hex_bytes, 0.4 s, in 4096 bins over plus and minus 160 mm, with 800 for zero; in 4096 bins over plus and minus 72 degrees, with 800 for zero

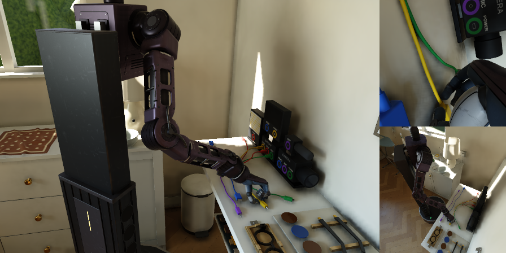R 255 592 723, 27 85 -45, 90 -6 42, 5, tips 14 27 90, 15 53 92, 6 36 62, -8 34 56, -18 33 50. Base. Camera 592, 0 39 92, 100 -1 0

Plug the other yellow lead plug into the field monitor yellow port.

800800800800800800FFF80483580780B7C17FC800800800800800800800800800800800800
